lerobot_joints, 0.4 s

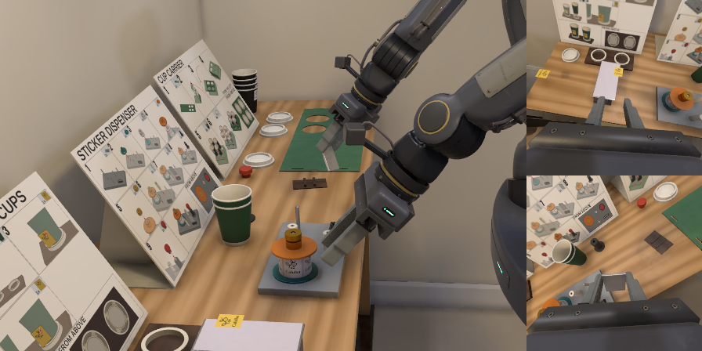R joints -6 16 3 124 -82 25 -76, 484 -198 961, 59 -5 -80, -41 -88 -25, 41. L joints 12 -2 5 132 109 -13 55, 434 292 997, 67 6 -74, 9 -100 0, 34. Torso joints 492. Base. Camera 349 1086 1444, 19 -90 -39, -98 -18 -7
{"right_j1.pos": -6.3, "right_j2.pos": 16.0, "right_j3.pos": 3.1, "right_j4.pos": 123.9, "right_j5.pos": -81.7, "right_j6.pos": 25.4, "right_j7.pos": -75.8, "right_grip.pos": 37, "left_j1.pos": 12.4, "left_j2.pos": -2.5, "left_j3.pos": 4.5, "left_j4.pos": 132.0, "left_j5.pos": 108.8, "left_j6.pos": -13.1, "left_j7.pos": 54.8, "left_grip.pos": 31, "t1.pos": 492.3, "forward.pos": 0.0, "left.pos": 0.0, "turn_left.pos": 0.0}

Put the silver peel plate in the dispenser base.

{"right_j1.pos": -13.6, "right_j2.pos": 23.9, "right_j3.pos": 6.0, "right_j4.pos": 136.4, "right_j5.pos": -129.4, "right_j6.pos": 43.2, "right_j7.pos": -35.8, "right_grip.pos": 28, "left_j1.pos": 12.5, "left_j2.pos": -2.5, "left_j3.pos": 4.5, "left_j4.pos": 132.1, "left_j5.pos": 108.8, "left_j6.pos": -13.0, "left_j7.pos": 54.8, "left_grip.pos": 31, "t1.pos": 492.3, "forward.pos": 0.0, "left.pos": 0.0, "turn_left.pos": 0.0}
